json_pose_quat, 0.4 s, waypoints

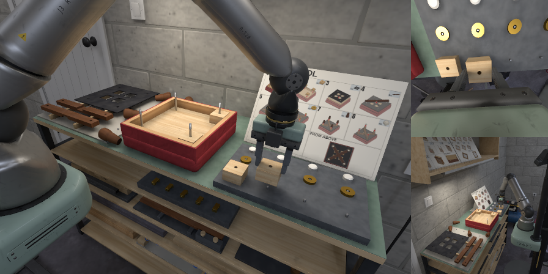R 404 -422 102, 0 0 -100, 2 -100 0, 55. Base. Camera -94 -504 457, 76 41 -51, 49 -87 2
{"arm": {"position": [0.404, -0.422, 0.102], "rotation": [0.000, 1.000, 0.008, -0.002], "gripper": 0.055}, "base": [0.000, 0.000, 0.000]}

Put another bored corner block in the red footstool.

{"arm": {"position": [0.407, -0.366, 0.173], "rotation": [0.000, 1.000, 0.000, 0.000], "gripper": 0.045}, "base": [0.000, 0.001, 0.000]}
